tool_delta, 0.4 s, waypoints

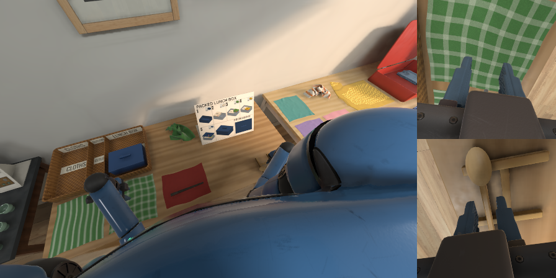R 403 857 328, -1 100 0, -36 0 93, 27. L -422 759 131, 0 100 -1, 36 -1 -93, 39. Base. Camera 1661, 0 85 52, 100 0 0

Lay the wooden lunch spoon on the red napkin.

R500499525500500500501 B500500500
